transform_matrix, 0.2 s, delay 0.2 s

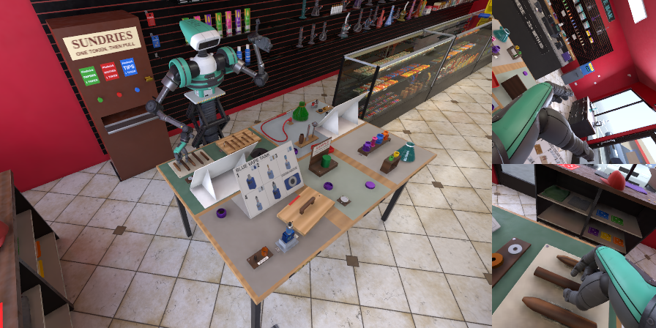R 406 -460 28, 35 -1 -94, -3 -100 0, 14, tips 15 26 124, 15 67 125, 6 44 74, -10 40 66, -21 39 59. L 449 179 687, 56 -82 14, -83 -53 18, 96, tips 15 12 123, 21 -106 124, 4 -106 125, -13 -107 122, -28 -104 102. Base. Camera 1730 -935 1136, -61 46 -65, 62 79 -2
right matrix: 0.936 -0.030 0.350 0.406 -0.027 -1.000 -0.013 -0.460 0.350 0.002 -0.937 0.028; gripper: 0.014; thumb: 0.015 0.026 0.124; index: 0.015 0.067 0.125; middle: 0.006 0.044 0.074; ring: -0.010 0.040 0.066; little: -0.021 0.039 0.059
left matrix: 0.073 -0.827 0.557 0.449 0.213 -0.533 -0.819 0.179 0.974 0.178 0.138 0.687; gripper: 0.096; thumb: 0.015 0.012 0.123; index: 0.021 -0.106 0.124; middle: 0.004 -0.106 0.125; ring: -0.013 -0.107 0.122; little: -0.028 -0.104 0.102
base: 0.000 0.000 0.000

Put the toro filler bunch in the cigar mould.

right matrix: 0.936 -0.029 0.352 0.406 -0.026 -1.000 -0.014 -0.460 0.352 0.004 -0.936 0.017; gripper: 0.006; thumb: 0.015 0.032 0.124; index: 0.015 0.063 0.125
